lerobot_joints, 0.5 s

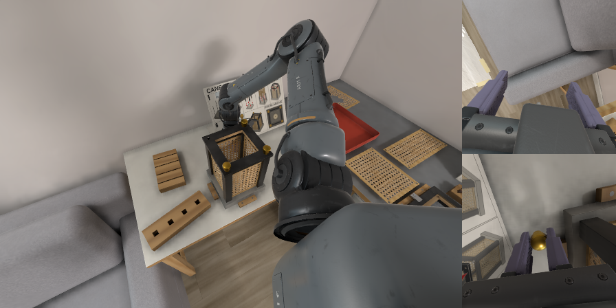R joints 20 110 -67 100 -46 17 58, 193 -641 38, -6 10 -99, -52 85 12, 25. L joints 39 -11 -6 83 -13 -108 23, 638 96 165, 25 -7 -96, 0 -100 7, 94. Torso joints 451. Base. Head -86 52. Camera 165 -75 717, 4 -62 -79, -100 -7 0
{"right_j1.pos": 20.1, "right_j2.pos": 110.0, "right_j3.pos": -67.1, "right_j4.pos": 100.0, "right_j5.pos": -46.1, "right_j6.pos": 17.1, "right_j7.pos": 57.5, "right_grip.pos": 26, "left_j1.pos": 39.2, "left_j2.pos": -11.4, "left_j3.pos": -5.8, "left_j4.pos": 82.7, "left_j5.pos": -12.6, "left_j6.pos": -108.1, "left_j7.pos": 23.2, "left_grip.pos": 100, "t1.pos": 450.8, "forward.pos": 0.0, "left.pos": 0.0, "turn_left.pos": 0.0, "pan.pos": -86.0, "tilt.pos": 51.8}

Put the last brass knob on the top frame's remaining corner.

{"right_j1.pos": 22.7, "right_j2.pos": 124.9, "right_j3.pos": -58.0, "right_j4.pos": 107.9, "right_j5.pos": -55.3, "right_j6.pos": 27.3, "right_j7.pos": 53.9, "right_grip.pos": 0, "left_j1.pos": 39.2, "left_j2.pos": -11.4, "left_j3.pos": -5.8, "left_j4.pos": 82.8, "left_j5.pos": -12.6, "left_j6.pos": -108.1, "left_j7.pos": 23.2, "left_grip.pos": 100, "t1.pos": 450.8, "forward.pos": 0.0, "left.pos": 0.0, "turn_left.pos": 0.0, "pan.pos": -85.9, "tilt.pos": 51.8}
